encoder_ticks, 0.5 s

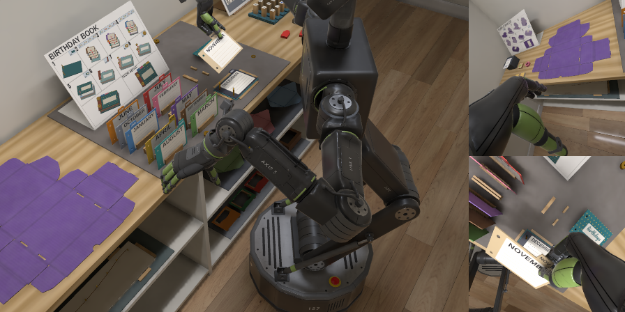R joints 98 71 -87 93 -75 109 -121, 370 -363 1018, -66 41 -62, 52 -35 -78, 0, tips 16 43 124, 22 54 127, 4 53 125, -12 52 121, -28 49 110. L joints 91 88 -61 119 85 -84 31, 402 390 1098, 0 -1 -100, -100 0 0, 96, tips 15 12 123, 21 -106 124, 4 -106 125, -13 -107 122, -28 -104 102. Torso joints 394. Base. Camera 274 1145 1990, 2 -69 -73, -100 -2 -2
3161,2851,1055,3106,1193,3286,667,0,16,43,124,22,54,127,4,53,125,-12,52,121,-28,49,110,3082,3050,1349,3397,3020,1094,2398,96,15,12,123,21,-106,124,4,-106,125,-13,-107,122,-28,-104,102,394,0,0,2048

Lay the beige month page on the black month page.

2986,2818,939,2876,1301,3278,474,0,20,76,106,19,29,115,4,46,121,-12,49,120,-28,49,110,3082,3050,1349,3397,3020,1095,2398,96,15,12,123,21,-106,124,4,-106,125,-13,-107,122,-28,-104,102,395,0,0,2048
